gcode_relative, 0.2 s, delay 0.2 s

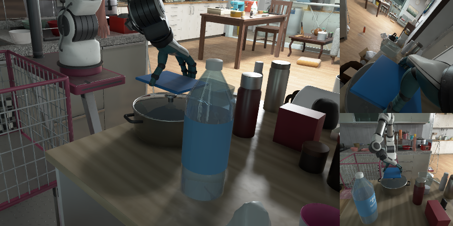R 291 -569 174, 1 2 -100, 100 -2 1, 96, tips 16 -28 114, 21 117 118, 4 117 119, -12 117 116. Camera -366 -1180 452, 67 62 -39, 69 -72 4

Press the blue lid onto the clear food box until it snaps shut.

G91 G1 X45.2 Y12.2 Z0.4
